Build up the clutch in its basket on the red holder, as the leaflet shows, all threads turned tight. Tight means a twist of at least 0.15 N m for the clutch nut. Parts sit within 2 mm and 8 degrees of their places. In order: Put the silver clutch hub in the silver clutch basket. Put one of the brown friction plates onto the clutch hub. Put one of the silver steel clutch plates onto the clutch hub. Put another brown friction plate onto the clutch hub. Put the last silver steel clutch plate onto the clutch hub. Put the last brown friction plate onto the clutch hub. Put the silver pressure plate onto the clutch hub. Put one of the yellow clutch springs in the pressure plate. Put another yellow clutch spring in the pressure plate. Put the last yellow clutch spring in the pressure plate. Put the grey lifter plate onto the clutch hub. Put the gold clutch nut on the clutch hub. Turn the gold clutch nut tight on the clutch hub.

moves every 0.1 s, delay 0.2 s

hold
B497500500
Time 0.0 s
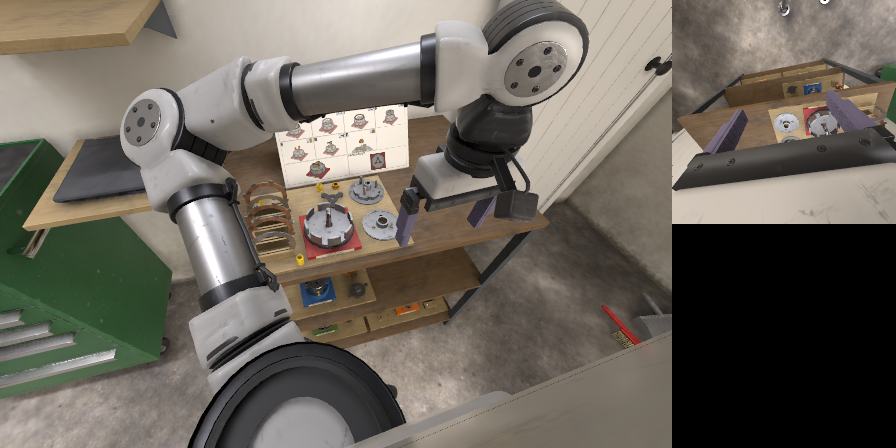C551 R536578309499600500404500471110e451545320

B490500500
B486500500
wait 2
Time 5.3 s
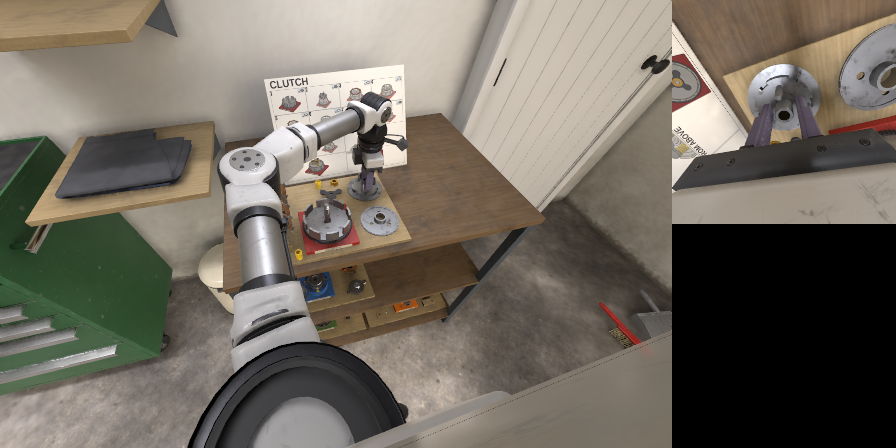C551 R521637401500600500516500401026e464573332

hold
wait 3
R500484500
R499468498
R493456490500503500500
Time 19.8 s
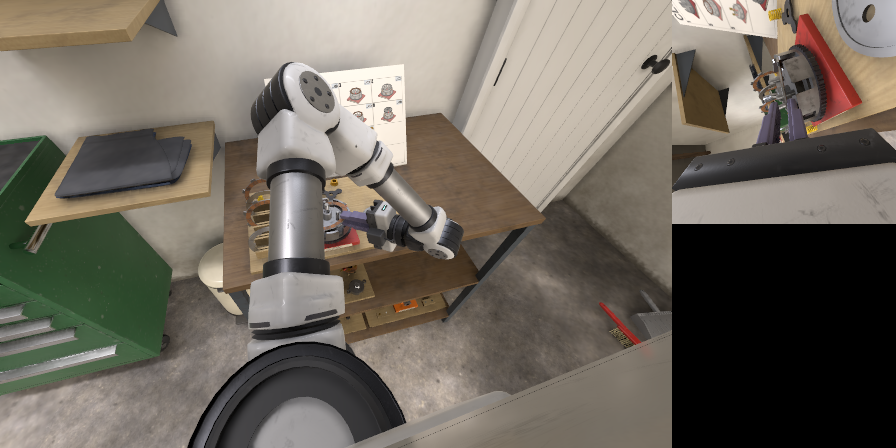C551 R503622355418530549525595484012e486542330

hold
hold
R496490499497502498512
R490481498493504495500
R480484496487508490500e451471477
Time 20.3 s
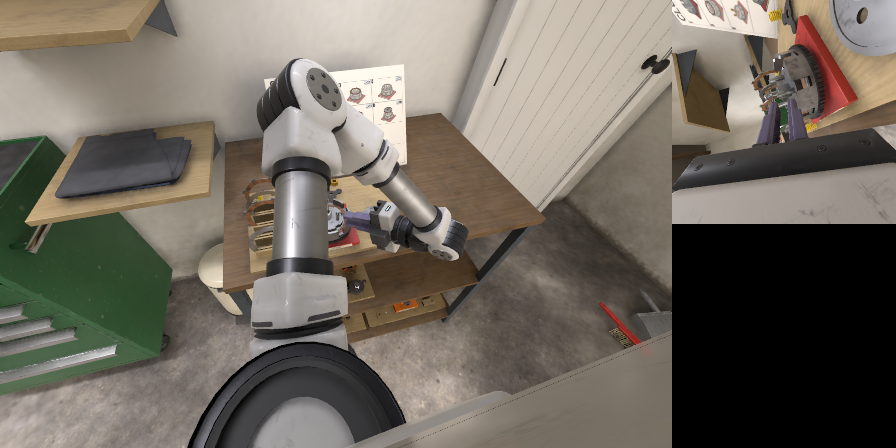C551 R504622354418530549525595484012e488541330

R473493495482511487500e424485473
R468498494480513485500e406501466
R468498493479513484500e402515458
R469497493479513484500e405529450
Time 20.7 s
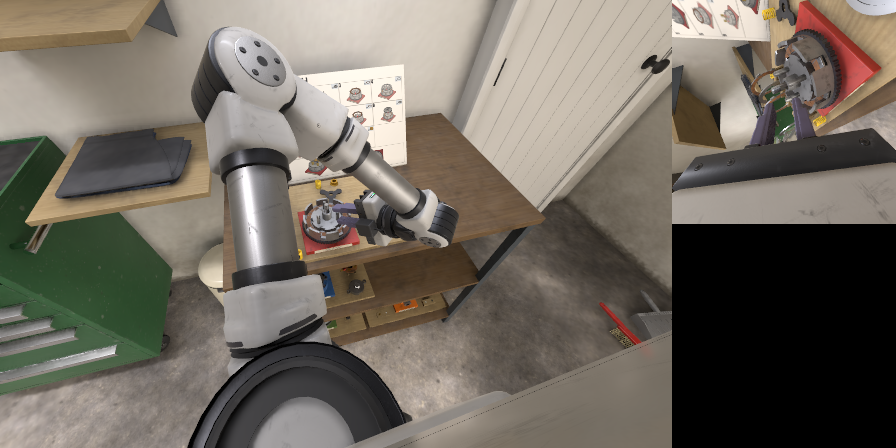C551 R497616353428548550534587465024e469532322

R469496493480513485500e416532443
R468497492480514485500e433525437
R468496491480514485500e449517437
R469495490479513485500e460517442
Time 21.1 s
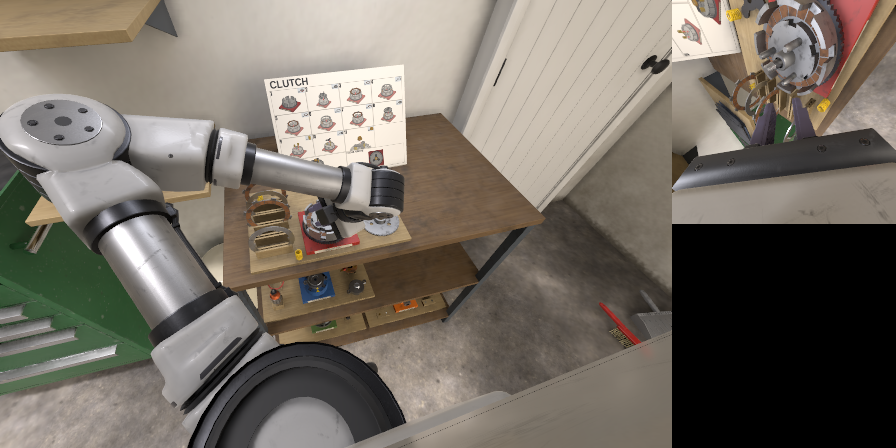C551 R485615349452576543542563435024e431541302

R469495490479513485500
R469496490479513484500
R470495490480513485500
R475495490483512487500
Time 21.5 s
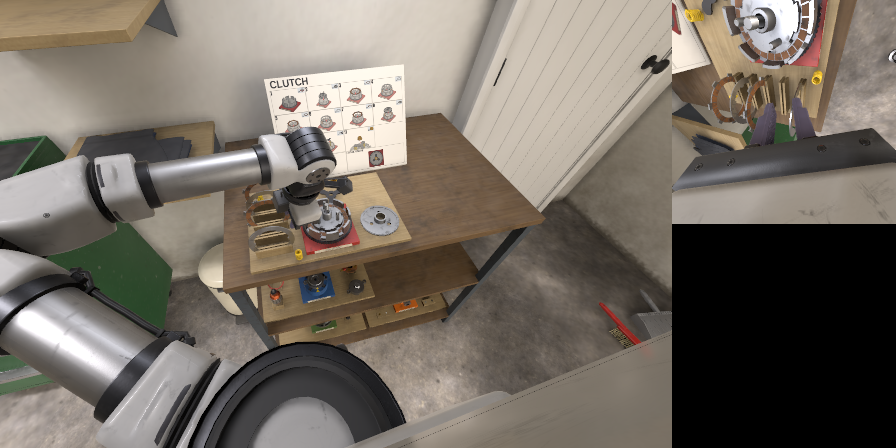C551 R472613345477594524538532413024e413549278

R481496492487509490500e496505489
R490498496492505495500e499497495
R496499499
hold
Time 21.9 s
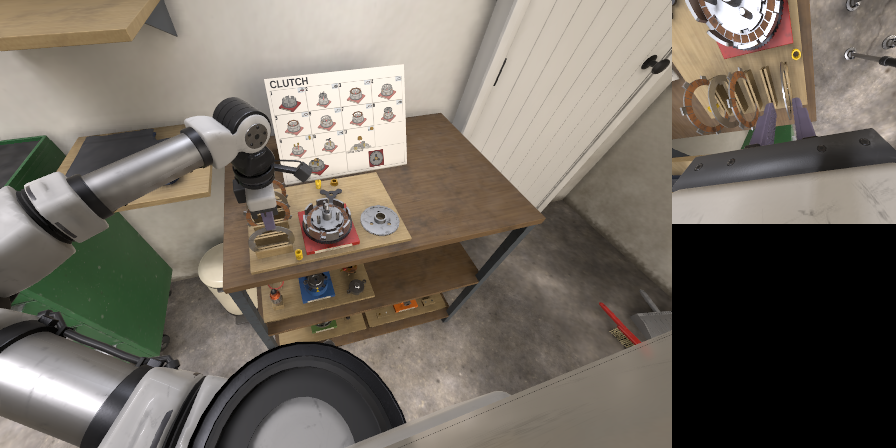C551 R461611341499600503526503403024e408555268

hold
R500507500
R500514500
R500517500
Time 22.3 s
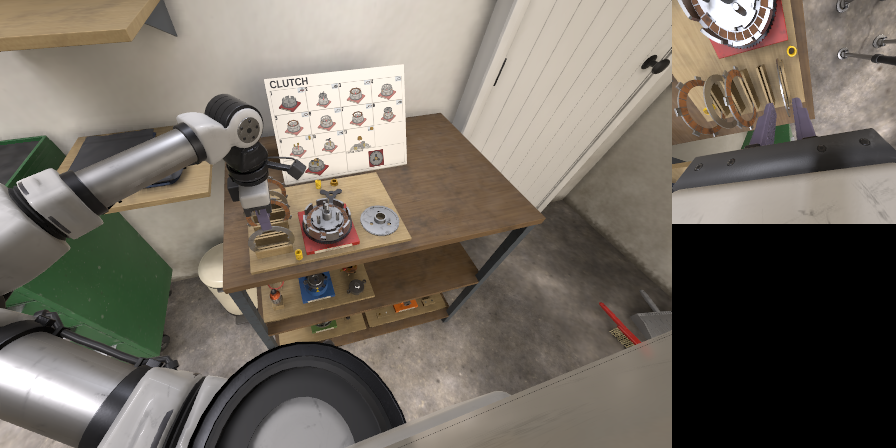C551 R460611341500600500524500403024e408554269

R499515500
R500509500
hold
hold
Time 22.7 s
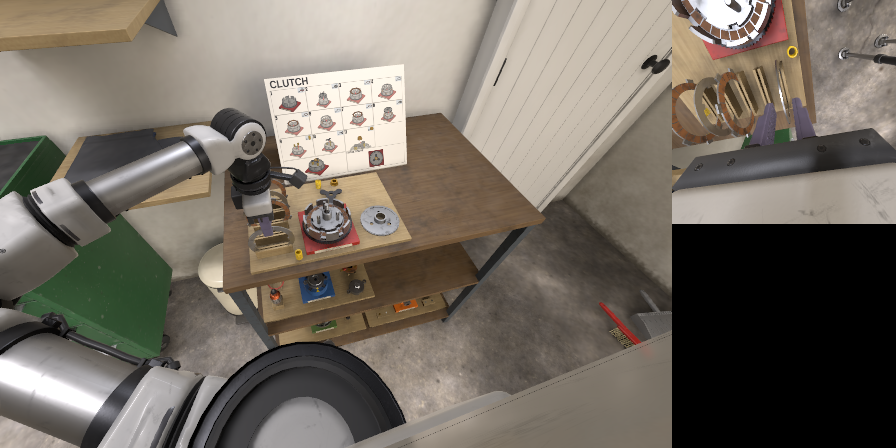C551 R460617341500600500524500403024e408557269

R500499500499500500476
hold
R500500500
hold
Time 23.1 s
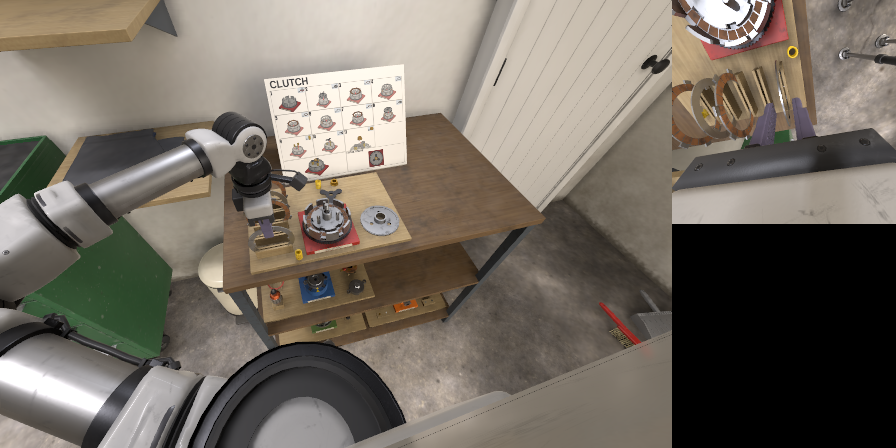C551 R460617341499600499524499403024e408557269

hold
hold
hold
hold
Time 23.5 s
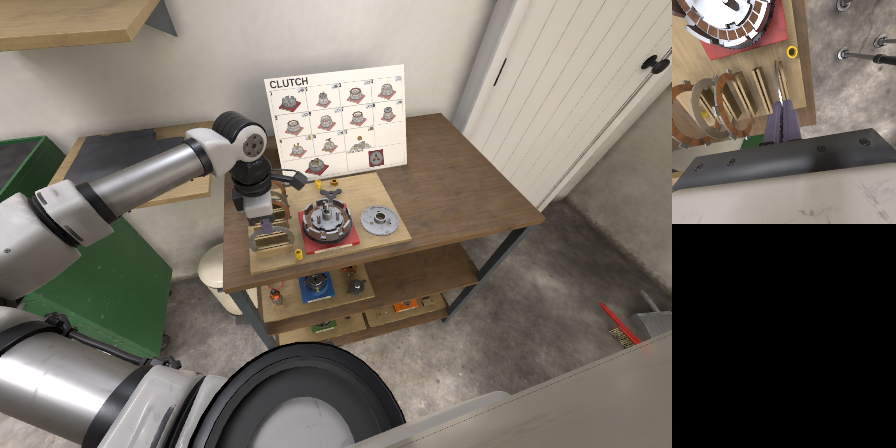C551 R460617341499600499524499403002e408557269

R500485500
R501469501501499500500
R506457504504496504500
R512458507508492508500
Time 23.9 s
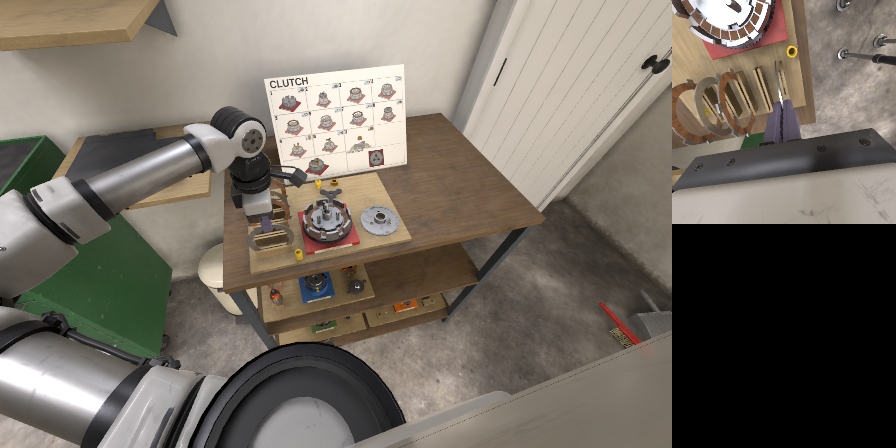C551 R460614341499600499524499403002e408556269

R520471510513489513500e513475515
R525488512516486516500e514484525
R527499513518484517500e517492537
R526503514518483517500e523491544
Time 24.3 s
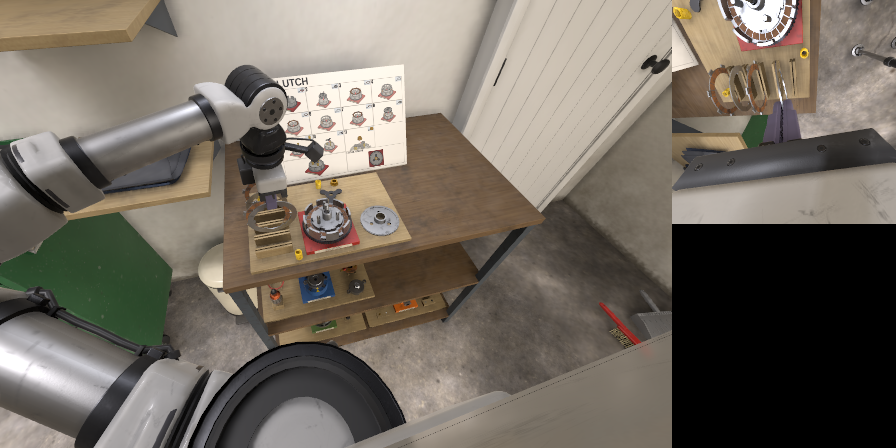C551 R466600344485598512535516408002e412545272

R527504513518483517500e531483547
R527503512518483517500e542477549
R527502511518484517500e550479551
R526502511518484517500
